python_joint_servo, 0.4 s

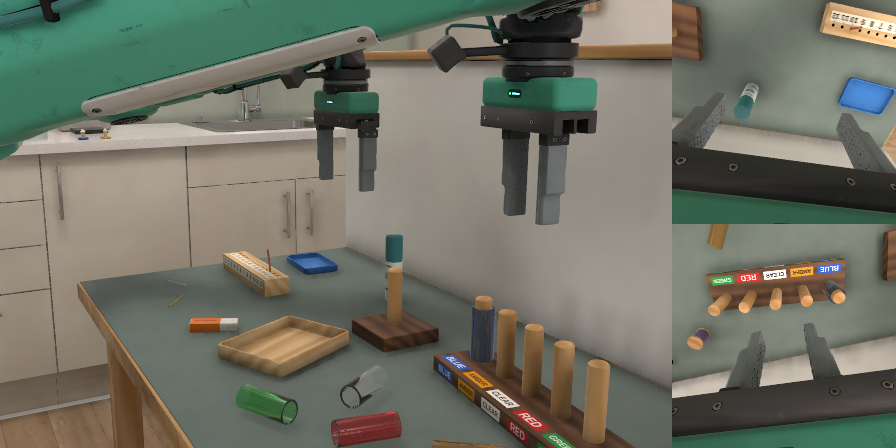R joints 108 36 -102 90 -76 89 -124, 639 -194 203, 0 0 -100, 8 100 0, 39. L joints 87 36 -74 86 -94 104 -131, 659 214 177, 0 0 -100, 0 100 0, 110. Torso joints 556. Camera 147 -734 338, 45 87 -21, 88 -47 0
right.servo_j([1.888, 0.635, -1.784, 1.563, -1.320, 1.552, -2.166])
right.gripper.move(0.039)
left.servo_j([1.511, 0.634, -1.291, 1.503, -1.639, 1.810, -2.287])
left.gripper.move(0.110)
torso.move(0.556)

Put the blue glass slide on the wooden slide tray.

right.servo_j([1.797, 0.493, -1.807, 1.506, -1.364, 1.456, -2.036])
left.servo_j([1.511, 0.633, -1.291, 1.504, -1.639, 1.810, -2.286])
